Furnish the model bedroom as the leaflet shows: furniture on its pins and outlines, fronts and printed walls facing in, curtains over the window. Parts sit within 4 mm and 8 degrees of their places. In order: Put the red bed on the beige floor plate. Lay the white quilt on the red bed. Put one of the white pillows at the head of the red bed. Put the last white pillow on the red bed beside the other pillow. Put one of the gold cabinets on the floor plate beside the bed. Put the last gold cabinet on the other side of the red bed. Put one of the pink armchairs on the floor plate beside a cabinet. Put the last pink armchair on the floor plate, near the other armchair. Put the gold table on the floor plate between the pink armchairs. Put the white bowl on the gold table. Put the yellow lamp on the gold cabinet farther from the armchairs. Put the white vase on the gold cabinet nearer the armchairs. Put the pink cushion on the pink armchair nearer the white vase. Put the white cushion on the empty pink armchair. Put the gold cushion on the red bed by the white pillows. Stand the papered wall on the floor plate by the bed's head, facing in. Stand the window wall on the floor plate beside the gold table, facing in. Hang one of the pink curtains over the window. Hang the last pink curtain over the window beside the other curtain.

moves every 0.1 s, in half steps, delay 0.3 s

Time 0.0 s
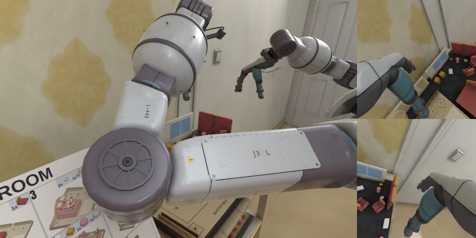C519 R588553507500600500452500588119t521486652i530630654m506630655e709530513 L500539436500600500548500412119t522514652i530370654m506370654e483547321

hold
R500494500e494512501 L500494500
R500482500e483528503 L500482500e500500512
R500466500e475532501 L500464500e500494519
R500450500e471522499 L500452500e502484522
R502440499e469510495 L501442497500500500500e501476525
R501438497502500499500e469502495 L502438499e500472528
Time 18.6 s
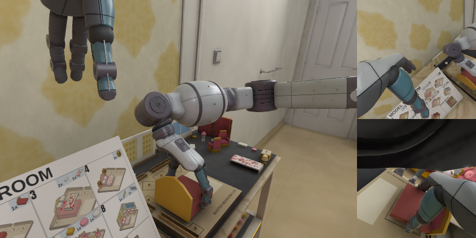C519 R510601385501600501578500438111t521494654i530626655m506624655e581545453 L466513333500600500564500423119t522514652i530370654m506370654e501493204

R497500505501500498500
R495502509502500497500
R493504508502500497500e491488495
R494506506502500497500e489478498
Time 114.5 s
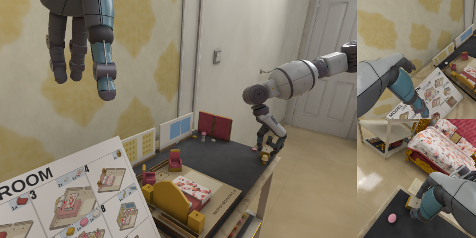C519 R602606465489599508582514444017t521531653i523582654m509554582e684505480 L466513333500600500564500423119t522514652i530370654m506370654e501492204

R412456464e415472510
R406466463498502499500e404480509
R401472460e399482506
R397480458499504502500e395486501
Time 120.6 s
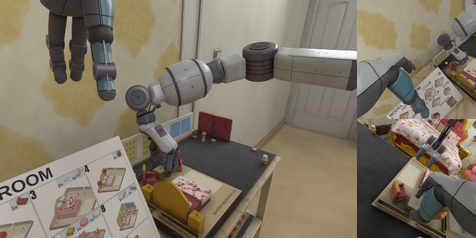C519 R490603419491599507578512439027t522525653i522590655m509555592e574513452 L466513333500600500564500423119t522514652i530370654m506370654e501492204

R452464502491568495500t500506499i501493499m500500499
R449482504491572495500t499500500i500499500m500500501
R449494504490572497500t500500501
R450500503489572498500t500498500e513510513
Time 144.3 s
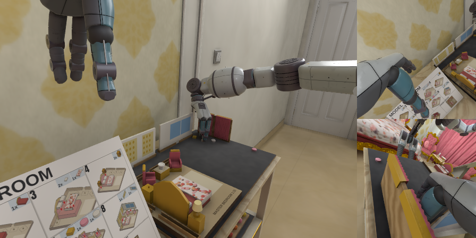C519 R537609504501600492511491401022t521529653i522588655m508554593e616527476 L466513333500600500564500423119t522514652i530370654m506370654e501492204

Rt500505500i500495500
Ri501495500
Rt501503500i501495500
Rt500504500i500494500
Rt500504500i500495500
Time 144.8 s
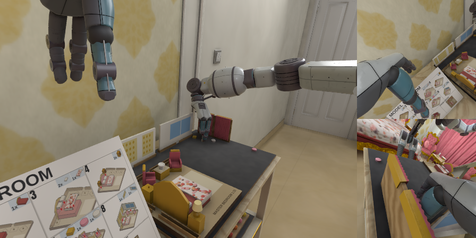C519 R537609504501600492511492401016t521533653i523583655m508554593e617527477 L466513333500600500564500423119t522514652i530370654m506370654e501492204

Rt500504500i501495500
Rt500504500i501494500
Rt500504500i501495500
Rt500504500i500494500
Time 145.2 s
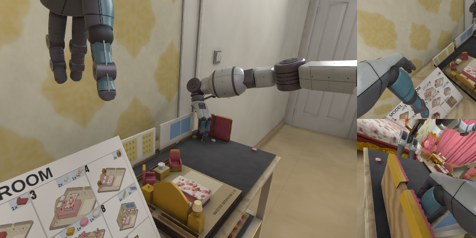C519 R537609504501600492511492401008t521537653i524576655m508554593e617527477 L466513333500600500564500423119t522514652i530370654m506370654e501492204

Rt500503499i500497499
Rt501507498i501493497m500500497
Rt501511496i502489495m500499496
Rt501511497i502489496
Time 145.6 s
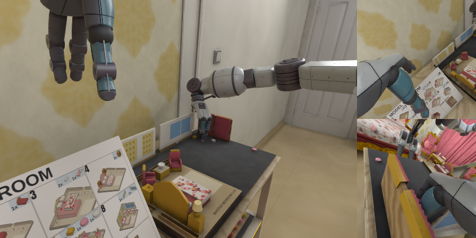C519 R537609504501600492511492401003t521540654i524572656m508554593e617527477 L466513333500600500564500423119t522514652i530370654m506370654e501492204

Rt501511497i502489497m500500496
Rm500500496
Rm500500496
Rm500500496
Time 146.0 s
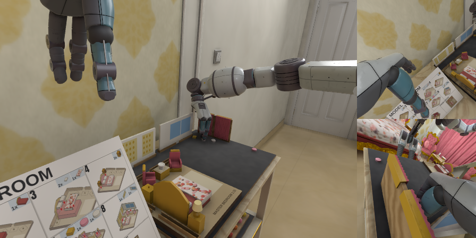C519 R537609504501600492511492401000t521541653i524570654m508554589e617527477 L466513333500600500564500423119t522514652i530370654m506370654e501492204

hold
Rm500500496
R498486499
R497464494m500501497
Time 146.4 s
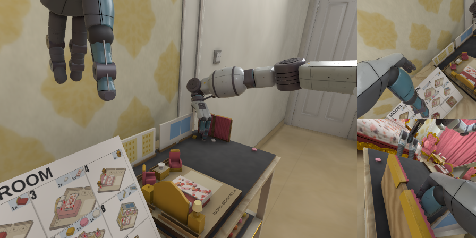C519 R537609504501600492511492401001t521541653i525570655m508554585e617527477 L466513333500600500564500423119t522514652i530370654m506370654e501492204

R491440481
R483432462500502500500
R473436443500504500500t502511497m500501499
R467446427500506500500e514460508
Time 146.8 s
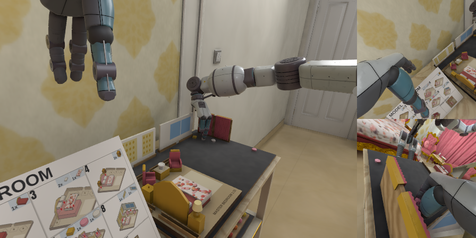C519 R537606504501600492511492401001t521541653i525570655m508554581e617525477 L466513333500600500564500423119t522514652i530370654m506370654e501492204

R459458416498506499500
R455468406498506499500
R452476400497506501500
R452480397499506502500
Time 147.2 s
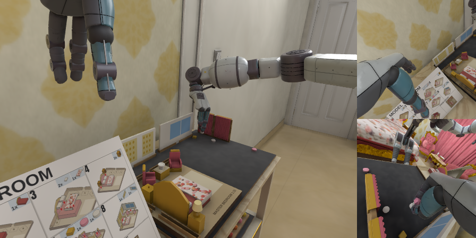C519 R532594493501600493509493401002t521541653i525570655m508556579e622517479 L466513333500600500564500423119t522514652i530370654m506370654e501492204

R451482394497506501500
R449484393497508501500
R447484392497508501500e477486491
R449484393499508502500e473486491
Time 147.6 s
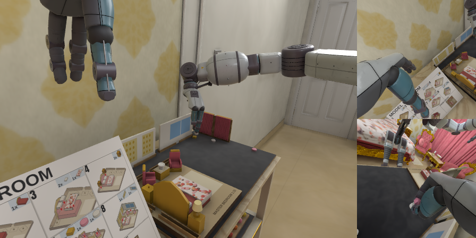C519 R523588474501600493504493400002t521541653i525570655m508556579e621513479 L466513333500600500564500423119t522514652i530370654m506370654e501492204

R449484393499506502500e468486488
R449484393499506502500e464490486
R447482392499506502500e459488483
R447484392497508501500e456490481
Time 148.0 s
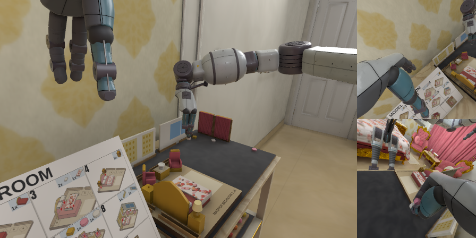C519 R513584452501600493499493400002t521541653i525570655m508556579e616510477 L466513333500600500564500423119t522514652i530370654m506370654e501492204

R447486392497508501500e450490478
R449486393499508502500
R450486392499506502500
R451490394499506502500
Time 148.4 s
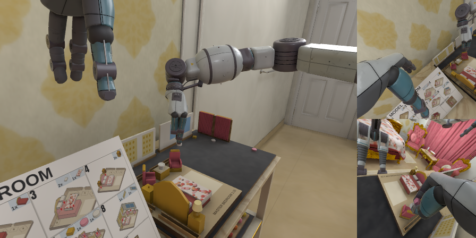C519 R503581431501600493495493400002t521541653i525570655m508556579e607507474 L466513333500600500564500423119t522514652i530370654m506370654e501492204

R451498399499506502500
R452506404499508502500
R459522413
R464538423499506502500t503511497
